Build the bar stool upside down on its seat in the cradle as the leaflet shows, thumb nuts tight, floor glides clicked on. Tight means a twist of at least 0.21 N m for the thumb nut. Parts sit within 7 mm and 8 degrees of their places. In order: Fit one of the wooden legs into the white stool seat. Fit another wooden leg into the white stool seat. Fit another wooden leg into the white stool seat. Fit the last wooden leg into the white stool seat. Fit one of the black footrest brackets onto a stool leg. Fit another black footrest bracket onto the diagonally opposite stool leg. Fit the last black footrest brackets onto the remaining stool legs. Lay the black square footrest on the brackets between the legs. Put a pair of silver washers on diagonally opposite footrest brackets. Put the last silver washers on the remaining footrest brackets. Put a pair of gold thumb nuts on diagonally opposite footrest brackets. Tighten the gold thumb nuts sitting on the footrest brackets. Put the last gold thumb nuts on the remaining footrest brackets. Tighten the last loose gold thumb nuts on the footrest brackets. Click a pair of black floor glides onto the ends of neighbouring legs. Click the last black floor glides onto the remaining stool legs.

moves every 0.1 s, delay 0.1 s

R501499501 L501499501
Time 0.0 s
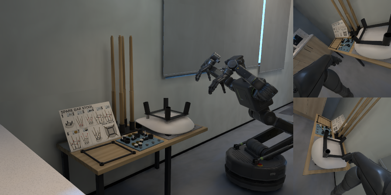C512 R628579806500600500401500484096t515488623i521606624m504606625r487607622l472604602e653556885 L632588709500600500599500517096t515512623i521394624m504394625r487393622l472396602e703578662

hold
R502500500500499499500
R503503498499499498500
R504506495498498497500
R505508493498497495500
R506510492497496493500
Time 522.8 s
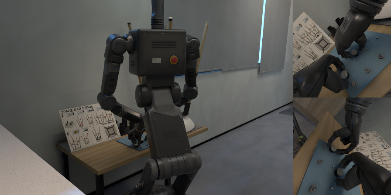C512 R493672688479596517409487461038t515520624i523573626m506573625r490540566l479539560e574577665 L484672666500600500554500416038t515480624i523427625m506427625r490459566l479461560e444580606

R499500501
Rt500503500i500496500m500497500 Lt500497500i500503500m500502500
Rt500505500i500494500m500495500 Lt500495500i500505500m500504500
Rt500505500i500494500m500495500 L499499500m500504500
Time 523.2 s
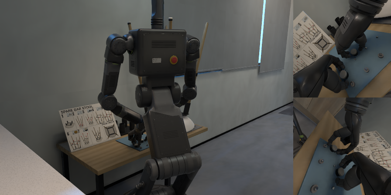C512 R493673688479596517409487461037t515521624i523572626m506572625r490540566l479539560e573578664 L484673666500600500554500416037t515479624i523428625m506427625r490459566l479461560e445580606

R500499500t500505500i500493500m500495500 Lt500496500i500505500m500504500
Rt500504500i500494500m500495500 Lt500496500i500505500m500504500
Rt500504500i500493500m500495500 Li500505500m500504500
Rt500499500i500498499m500495500 Lt500496500i500505500m500505500
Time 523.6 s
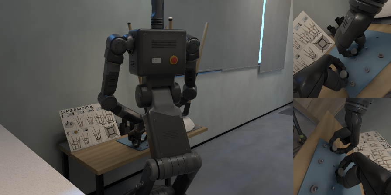C512 R493673688479596517409487461024t515527624i523564626m506566625r490540566l479539560e573577664 L483673666500600500554500416025t515473624i524434625m506433625r490459566l479461560e444580606

Rt500504499i500496499m500499499 Lt500501500i500501500m500505500
Rt501513497i499494498m500496498r500500498l500501498 Lt500499500i500501500m500501500
Rt502520494i499491497m500494497r500500497l501500497 Lt500491498i499504499m500502499r500500499l500500499
Rt502521493i498489496m500491496l501500497 Lt501482495i499508497m500505497r500500497l500500497
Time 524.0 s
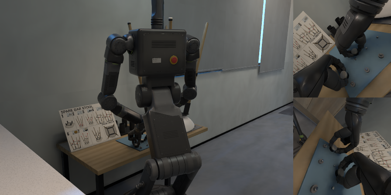C512 R493673688479596517409487461021t515527624i524562626m506563625r490540565l479539559e573577664 L483673666500600500554500416023t515474625i524436626m506436626r490459566l479461560e444580606

Rt502520494i498488496r500500497l501500497 Lt501485496i499507498
Rm500490496r500500497 Lt502485496i499508498m499507498r500500497l501500497
Rr500500497l500500498 Lm499507498r499500497
Rr500500497l500500498 Ll500499498
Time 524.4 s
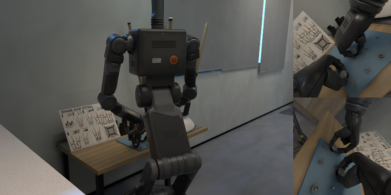C512 R493673688479596517409487461019t515529624i524562625m506563625r491540561l479539555e573577664 L483673666500600500554500416020t515471624i524437625m506436625r491460563l479461556e444580606

Lt502484495i499509497m500507497r500500497l500500498
Ri498489497r499501498l500501498 Ll500500498
Lr500499497l500499498
Lt502483495l500499498
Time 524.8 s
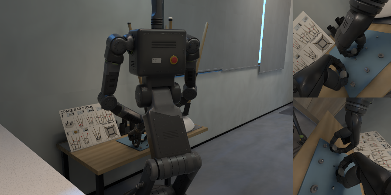C512 R493673688479596517409487461019t515529624i524561626m507563625r490540558l479540553e573577664 L483673666500600500554500416019t515471624i524438625m506436625r490460559l479460554e444580606

Rr500501499l500501499 Lm500508497r500499498l500499498
L500501501i498509497r500499498
Lt502482495l500499499
Rr500501499l500501499 Lt502481494r499499499
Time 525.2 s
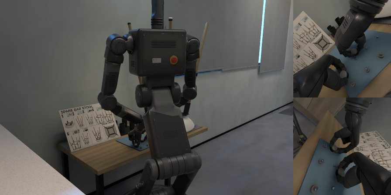C512 R493673688479596517409487461019t515529624i524561626m507563625r490541557l478541552e573577664 L483673666500600500554500416019t515471624i524438625m506436625r490458557l478459551e444580606

Lt502480494i498510497m499509497r499499499
hold
Lr500499500
R500495501 L499494500e494499502
R500487501 L499482500e487497500
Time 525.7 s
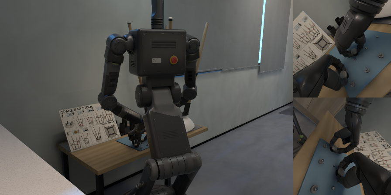C512 R493673688479596517409487461019t515529624i524561626m507563625r490542556l478542551e573577664 L483673666500600500554500416019t515471624i524438625m506437625r490457556l478458551e445580606

R500479501 L498469502e481495498
R500475500 L498459503500502500500e477493497
R502471499 L494453506500504500500e472491499
R506466499499502500500 L491449510500507500500
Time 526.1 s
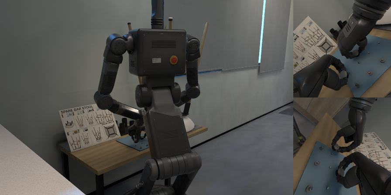C512 R493666689479596518409488461019t515529624i524561626m507563625r490542556l478542551e579575668 L483662667500600500554501416018t515471624i524438625m505436625r490457556l478458551e438578606

R511462500498503500500 L487446514500509500500
R514462501497504501500 L486446515500510500500e468483507
R517462501497505501500 L485446516500510500500e468481510
R518463500497506501500 L486446516500510500500e470480512
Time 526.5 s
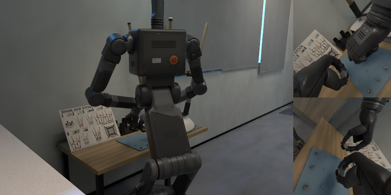C512 R497652688480596517407487465019t515529624i524561626m507563625r490542556l478542551e592570672 L478641672500600501544501410018t515471624i524438625m505436625r490457556l478458551e425573607

R518463499497506501500 L486447515500510500500e472479511
R518463500497506501500 L486446515501510501500e474478512
R518463500496505501500 L487446515501510501500e475477512
R517463500496505501500 L487446515501510500500e477476513
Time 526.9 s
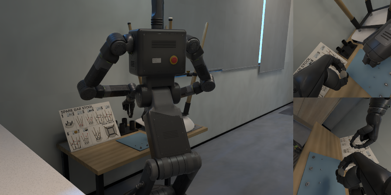C512 R504636688479597515405484473019t515529624i524561626m507563625r490542556l478542551e605564670 L473619678499600502531502405018t515471624i524438625m505436625r490457556l478458551e413564612

R516462500497505500500 L487446514501510500500e478475512
R515462499498505500500 L488445512501509500500e480474513
R515461499498505500500 L489444512501509501500e482473514
R515461499497505499500 L489444512501509501500e483472514
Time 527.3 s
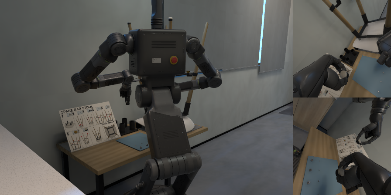C512 R511621688480597512404482481019t515529624i524561626m507563625r490542556l478542551e615557669 L468597684499600504517504402018t515471624i524438625m505436625r490457556l478458551e404554617

R515461500497505499500 L490444512501509500500e484471514
R514461500497505499500 L490444511501509500500e485471513
R515462499497504499500 L491444510502509500500e487470512
R515462499498504499500t503520494i498489496r500501499 L492443509502508500500e488469513
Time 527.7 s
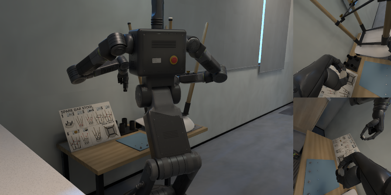C512 R517605688481598510402482488019t515529624i524561626m507563625r490542556l478542551e623548669 L464574688499600506505506400018t515471624i524438625m505436625r490457556l478458551e398543622

R513466499498504500500 L493447509502508500500
R510471498498504500500 L494454507501507500500
R507480499 L496468505501505500500
L498484502
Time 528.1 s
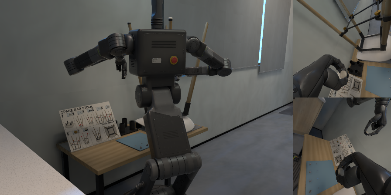C512 R523592687482598508402483495019t516529624i524561626m507563625r490543556l478542551e630538670 L461553692499600508493508401018t515471624i524438625m505436625r490457556l478458551e394531627

Lm500510496
hold
R500499499
R500499499
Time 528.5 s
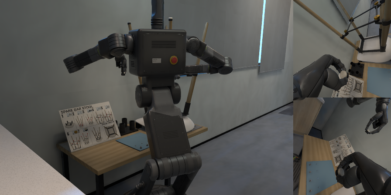C512 R524589687482598508402483495019t516529624i524561626m507563625r490543555l478542551e631536671 L461549693500600509491509401018t515471624i524438625m506436625r490457556l478458551e393529628

hold
B499498502
B498494505
B496490508
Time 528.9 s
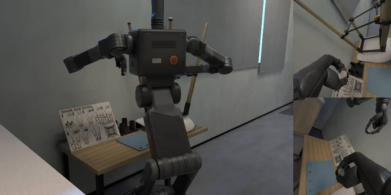C512 R524589687483598508402483495019t516529624i524561626m507563625r490543555l478542551e631536671 L461549692500600509492509401018t515471624i524438625m506436625r490457556l478458551e393529628

B494486511
B493482514
B492478518
B490474521
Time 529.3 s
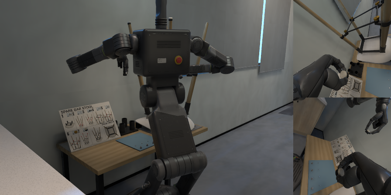C512 R528589688482598507402483491019t516529624i524561626m507563625r490543555l478542551e635536675 L465549691499600509495509400018t515471624i524438625m506436625r490457556l478458551e399529624

B488470524
B487466527
B486462530
B485459532
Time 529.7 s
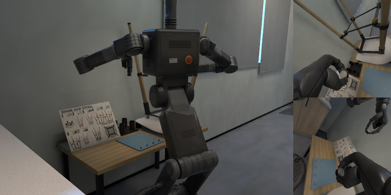C512 R537589689482598506403483484019t516529624i524561626m507563625r490543555l478542551e644536683 L473549687499600509503509400018t515471624i524438625m506436625r490457556l478458551e412529616

Rt502520494m499492497 B484456535
B482453538
B481449540
B481446542
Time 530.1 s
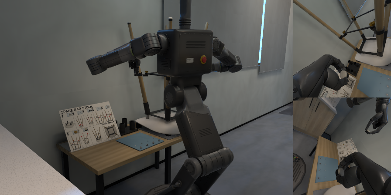C512 R549589692481598504405483474018t516529624i524561626m506563625r490543555l478542551e656536697 L486549684498600509514509401018t515471624i524438625m506436625r490457556l478458551e432529607

B480444544
B479442547
B478439549
B477436550
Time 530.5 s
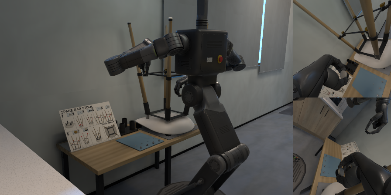C512 R564589698481598501409483461018t516529624i524561626m506563625r490543555l478542551e668536717 L503549681497600508527509404018t515471624i524438625m506436625r490457556l478458551e458529598

B477434551
B477433553
B476433553
B476432554
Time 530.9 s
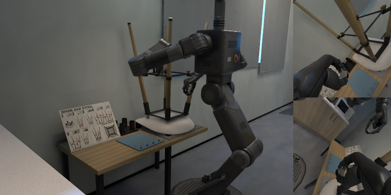C512 R580589707481598498417483448018t516529624i524561626m506563625r490543555l478542551e680536742 L522549681495600508541509409018t515471624i524438625m506436625r490457556l478458551e490529592

B476430555
Lt501481494m501510495 B476430556
B475429556
B475430556
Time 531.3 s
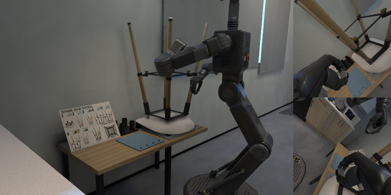C512 R595589719481598495426483435018t516529624i524561626m506563625r490543555l478542551e688536769 L542549684494600507555509417018t515471624i524438625m507436625r490457556l478458551e525529591

Rt501519494 B475429556
B476430555
B476431554
B476432554
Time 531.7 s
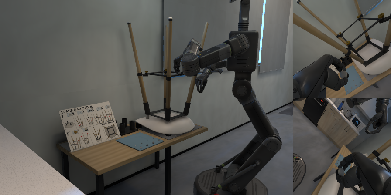C512 R608589734482598492438483424018t515529624i524561626m506563625r490543555l478542551e691536799 L562549690493600506568509427019t515471624i524438625m507436625r490457556l478458551e560529596

B476432554
B477434552
B477436551
B478439549
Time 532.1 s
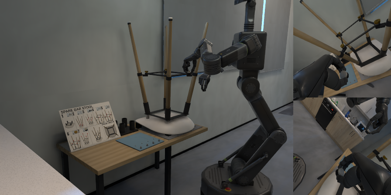C512 R618589749484598490451483415018t515529624i524561626m506563625r490543555l478542551e690536827 L579549699492600504579509439019t515471624i524438625m507436625r490457556l478458551e593529606

B478440548
B479442545
B480445543
B481448541
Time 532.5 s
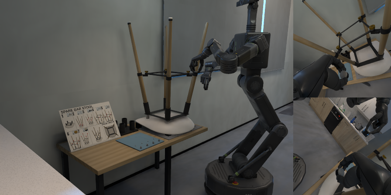C512 R625589764485598487463483409018t515529624i524561626m506563625r490543555l478542551e685536852 L593549710492600503587509451019t515471624i524438625m507436625r490457556l478458551e620529619

B482451539
B483454536
B484457535
B486460532
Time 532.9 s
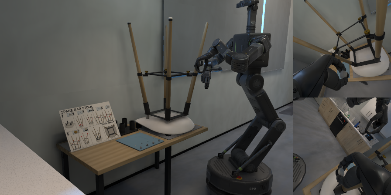C512 R628589777487598486474483405018t515529624i524561626m506563625r490543555l478542551e678536871 L603549719491600502592509461019t515471624i524438625m507436625r490457556l478458551e641529633

B487464528
B488468525
B489472523
B490476520
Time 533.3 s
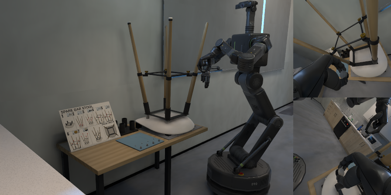C512 R630589787488598485482483403018t515529624i524561626m506563625r490543555l478542551e672536886 L610549727491600502595509469019t515471624i524438625m507436625r490457556l478458551e656529644

Lt502481494m499510496 B492480516
B494484513
B495488510
B497492506
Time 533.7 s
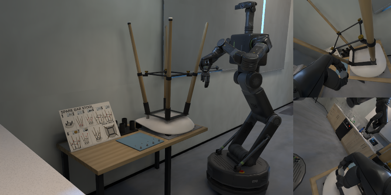C512 R631589792489598484486483402018t515529624i524561626m506563625r490543555l478542551e667536893 L613549731491600501596509473018t515471624i524438625m507436625r490457556l478458551e664529652

hold
hold
hold
hold
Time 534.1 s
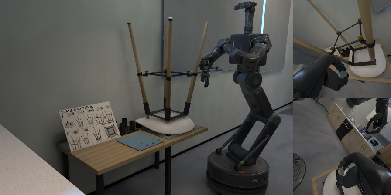C512 R631589793489598484487483402018t515529624i524561626m506563625r490543555l478542551e666536895 L614549732491600501596509474018t515471624i524438625m507436625r490457556l478458551e665529654

hold
hold
R490488503501502500500 L499492502500501500500
R479475506501504499500 L498485504
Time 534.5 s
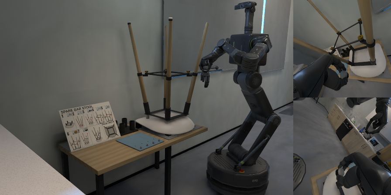C512 R630589793489598484487483402018t515529624i524561626m506563625r490543555l478542551e666536895 L614549732491600501596509474018t515471624i524438625m507436625r490457556l478458551e665529654

R471464509501506498500 L497477506500502501500
R467459511502507498500 L496473507499503501500
R466456512502507498500 L495469508499503501500
R467454513501508499500 L495468508500503501500
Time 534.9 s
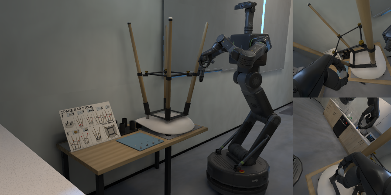C512 R618575797490599487478486404018t515529624i524561626m506563625r490543555l478542551e662530896 L612540735490600501595510470018t515471624i524438625m507436625r490457556l478458551e660525656

R470454514500508499500 L496467508500503501500
R471453515500508499500 L496467507500503501500
R474452516500507499500 L496466507500503501500
R475451517500508499500 L496467507499503501500t503480494
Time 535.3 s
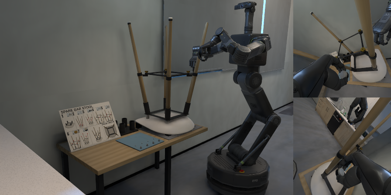C512 R606556804491599489467486407018t515529624i524561626m506563625r490543555l478542551e658524897 L610527738489599501594511466018t515471624i524438625m507436625r490457556l478458551e653518660

R477451517499508499500 L496466507499503501500
R479451518499508500500 L496467506500502501500
R482450519499507500500 L496466506500502501500
R484449519498507501500 L496467506500502501500
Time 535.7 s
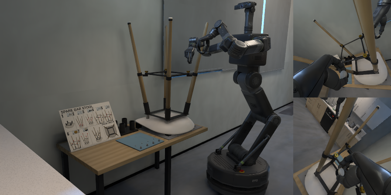C512 R596536811490599488457485411018t515529624i524561626m506563625r490543555l478542551e654519897 L608513741488599501592512463018t516471624i524438625m507436625r490457556l478458551e648510664

R486448520497508501500t501519494i498488496 L496467505500503502500
R488448521498508501500 L496466505500503502500
R491448521498507502500 L498466506
R493448522497507502500 L499466508500502501500e497468507
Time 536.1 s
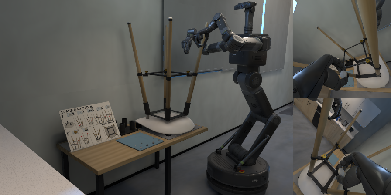C512 R590515820488598486448482416018t515529624i524561626m506563625r490543555l478542551e651514896 L606500744486599501591513460018t516471624i524438625m507436625r490457556l478458551e644501669

R494448523497508502500 L499467509500503501500e500464506
R494448524497509502500 L501467509499503502500e500468507
R492449523498510502500 L502468510500503502500
R490449524498511502500 L503468511500503501500
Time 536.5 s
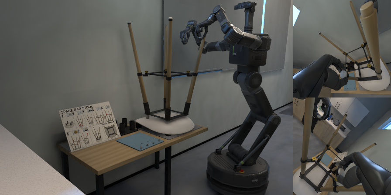C512 R587495830483597483439476424018t515529624i524561626m506563625r490543555l478542551e647510894 L605487748485599500589514456018t516471624i524438625m507437625r490457556l478458551e643489672

R488450524499512502500 L504468513500503501500
R487451525499513502500 L506470514499503501500
R484453525500515502500 L507471515499503501500e503470513
R482455526501517502500 L509471516500504501500e506468512
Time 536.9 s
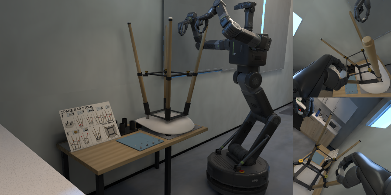C512 R581475840478596484428473436018t515529624i524561626m506563625r490543555l478542551e639502889 L606475754484599500587514452018t516471624i524438625m507437625r490457556l478458551e642479679

R480460524502519501500 L510472517500504501500e504473514
R478466522503520500500e490469487 L511473518500504501500t501481494e502477518
R475473520503520499500e495469489 L512473519500503501500e507472516
R475479519503520499500 L512474519500503501500e514467512
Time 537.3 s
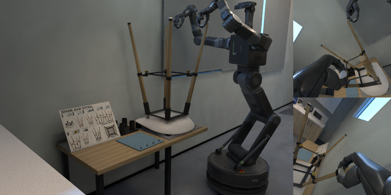C512 R572460851475597492414475456018t515529624i524561626m506563625r490543555l478542551e632490883 L610464761483598500584515448018t516471624i524438625m507437625r490457556l478458551e643468684

R475482518503520499500 L513475520500504502500e518464511
R475484516504520499500 L514475519500504502500e518467512
R474486516504520498500 L514476519500504501500e513474516
R474489515503519498500 L512479518500503501500e507482519
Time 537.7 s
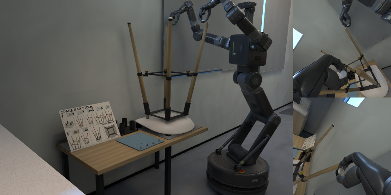C512 R562453859478597503404479481018t515529624i524561626m506563625r490543555l478542551e630479877 L614454770481598501581516443018t516471624i524438625m507437625r490457556l478458551e650454689

R477494514502517498500 L510486516500503501500e503488517
R481499511502514498500 L508492512
R489501506502508499500 L506497506
L503498501500501500500
